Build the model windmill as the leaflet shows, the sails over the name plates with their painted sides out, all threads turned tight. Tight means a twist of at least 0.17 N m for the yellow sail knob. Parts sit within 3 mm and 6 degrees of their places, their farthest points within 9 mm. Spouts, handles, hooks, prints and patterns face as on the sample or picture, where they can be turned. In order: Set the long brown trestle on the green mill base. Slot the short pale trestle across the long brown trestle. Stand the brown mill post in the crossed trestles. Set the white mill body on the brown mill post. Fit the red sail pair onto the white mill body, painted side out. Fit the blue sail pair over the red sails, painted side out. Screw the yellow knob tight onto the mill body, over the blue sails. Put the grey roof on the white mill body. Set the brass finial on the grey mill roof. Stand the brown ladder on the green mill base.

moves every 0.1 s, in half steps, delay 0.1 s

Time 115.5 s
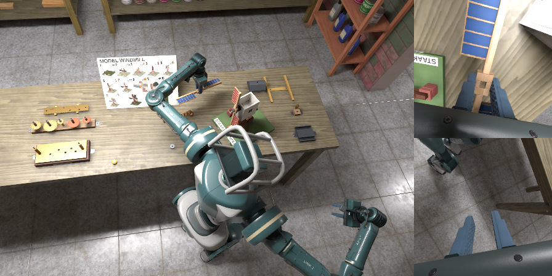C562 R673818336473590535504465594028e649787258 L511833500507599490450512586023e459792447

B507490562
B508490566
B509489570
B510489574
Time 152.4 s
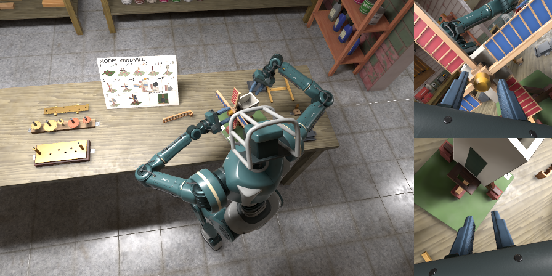C562 R591818491464590475407465510028e669788460 L555806450583497556538577448047e457818368

L500500500408500439500
L500500500423502448500
L500500500456502469500
hold
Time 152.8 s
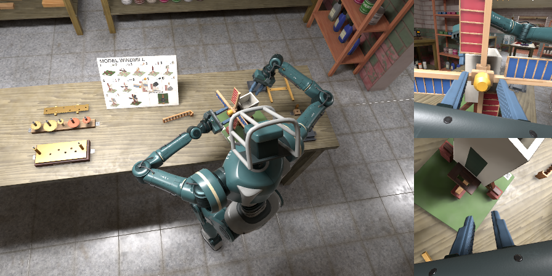C562 R591818491464590475407465510028e669788460 L555806451582497557557506418047e455812369

L500500500
hold
hold
L500500500502500502500
L498500502502500502495
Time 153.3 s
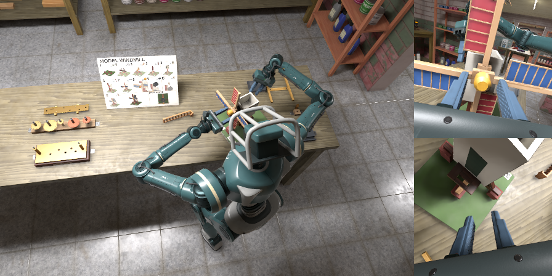C562 R591818491464590475407465510028e669788460 L555806451582497557557504418047e455812369

L498500502502500502500
hold
L500500500500500500495
L500500500500500500500
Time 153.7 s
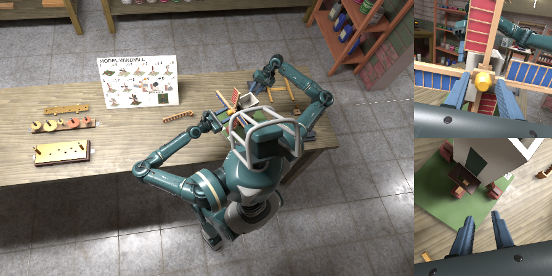C562 R591818491464590475407465510028e669788460 L554806451582498557557505418042e455812369

L500500500500500500495
hold
L500500500500500500495
hold
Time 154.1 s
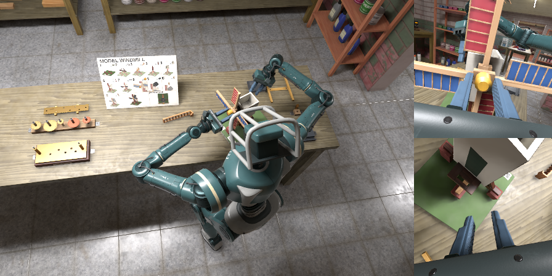C562 R591818491464590475407465510028e669788460 L554806451582498557557505418027e455812369

L500500500500500500495
hold
hold
L500500500515500510500
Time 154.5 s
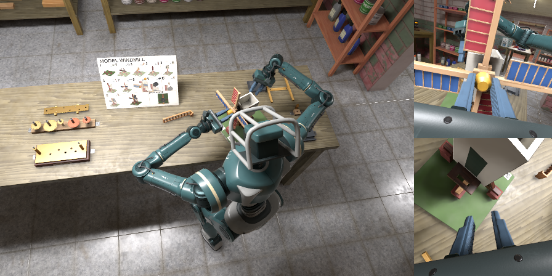C562 R591818491464590475407465510028e669788460 L554806451582498557557505418025e455812369

L500500498549500534495
L500500498579500553500
L500500498590500561500e509528495
L500500500591498563500
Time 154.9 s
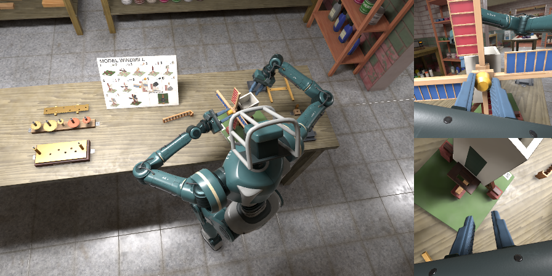C562 R591818491464590475407465510028e669788460 L554806451583498556549551430024e456816368

L500500500593498563500
L500500500591500563500
L500500500589500563500
L500502500591498563500
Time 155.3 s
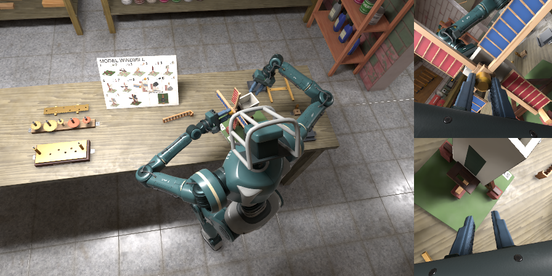C562 R591818491464590475407465510028e669788460 L555806451583498556519595476024e458822367

L500502498591500563500
L500502500591500563500e509514497
L498502500591498563500
L498502500591498563500
